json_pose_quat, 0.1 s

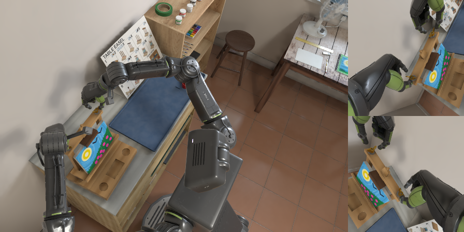R 548 -51 372, 0 0 -100, 86 50 0, 15, tips 15 26 124, 15 68 125, 6 44 71, -10 41 64, -22 39 58. L 536 137 374, 0 1 -100, -85 53 0, 15, tips 15 -26 125, 15 -68 125, 6 -43 71, -10 -40 65, -22 -40 58. Base. Camera 49 358 1276, 19 -51 -84, -87 -49 10
{"right": {"position": [0.548, -0.051, 0.372], "rotation": [0.000, 0.498, 0.867, 0.000], "gripper": 0.015, "thumb": [0.015, 0.026, 0.124], "index": [0.015, 0.068, 0.125], "middle": [0.006, 0.044, 0.071], "ring": [-0.010, 0.041, 0.064], "little": [-0.022, 0.039, 0.058]}, "left": {"position": [0.536, 0.137, 0.374], "rotation": [0.005, -0.485, 0.875, 0.004], "gripper": 0.015, "thumb": [0.015, -0.026, 0.125], "index": [0.015, -0.068, 0.125], "middle": [0.006, -0.043, 0.071], "ring": [-0.010, -0.040, 0.065], "little": [-0.022, -0.040, 0.058]}, "base": [0.000, 0.000, 0.000]}

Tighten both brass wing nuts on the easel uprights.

{"right": {"position": [0.548, -0.051, 0.371], "rotation": [0.043, 0.300, 0.953, -0.012], "gripper": 0.014, "middle": [0.006, 0.044, 0.072], "ring": [-0.010, 0.041, 0.065], "little": [-0.021, 0.039, 0.059]}, "left": {"rotation": [-0.029, -0.659, 0.751, -0.025], "index": [0.015, -0.067, 0.125], "middle": [0.006, -0.043, 0.073], "ring": [-0.010, -0.040, 0.066], "little": [-0.021, -0.040, 0.058]}}
